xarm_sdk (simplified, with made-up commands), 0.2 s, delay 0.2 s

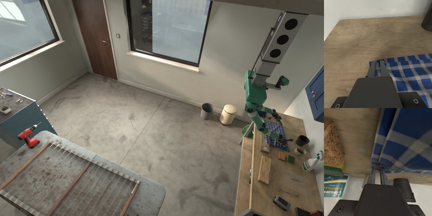R 606 -219 899, 73 6 -68, -8 100 0, 12. L 592 189 897, 73 0 -68, 0 -100 0, 12. Base. Camera -524 -1704 2569, -21 68 -70, 95 32 3
right.set_servo_cartesian([606.5, -218.9, 899.0, 179.9, 46.9, -175.3])
right.set_gripper_position(132)
left.set_servo_cartesian([592.1, 189.4, 896.9, 179.8, -47.0, 0.1])
left.set_gripper_position(129)
base.move(0.0, 0.0, 0.0)

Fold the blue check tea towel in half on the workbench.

right.set_servo_cartesian([607.5, -231.0, 895.1, 179.8, 46.6, -176.0])
left.set_servo_cartesian([591.6, 189.4, 895.1, 179.9, -46.7, 0.1])
base.move(-0.1, 0.0, 0.0)
